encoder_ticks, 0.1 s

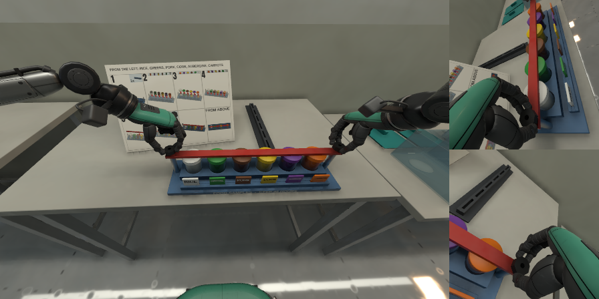R joints 133 93 -115 126 71 -68 38, 466 -353 119, 0 0 -100, 100 -4 0, 22, tips 15 29 124, 25 65 125, 6 65 125, -10 42 56, -22 41 51. L joints 119 63 -105 114 112 -54 -20, 470 136 121, -2 0 -100, -40 91 1, 22, tips 18 -27 124, 24 -63 125, 7 -64 124, -10 -42 57, -22 -41 52. Torso joints 209. Base. Head -2 34. Camera 160 -4 411, 72 -3 -70, -4 -100 1
3557,3112,741,3477,2856,1280,2479,22,15,29,124,25,65,125,6,65,125,-10,42,56,-22,41,51,3401,2762,854,3341,3318,1431,1815,22,18,-27,124,24,-63,125,7,-64,124,-10,-42,57,-22,-41,52,209,0,0,2048,2022,2440

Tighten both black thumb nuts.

3530,3025,750,3504,2736,1117,2856,7,18,57,112,21,48,120,5,50,119,-10,43,56,-21,41,51,3318,2689,929,3196,3488,1278,1430,7,16,-55,113,22,-49,120,6,-52,119,-10,-42,57,-21,-41,52,209,0,0,2048,2024,2439
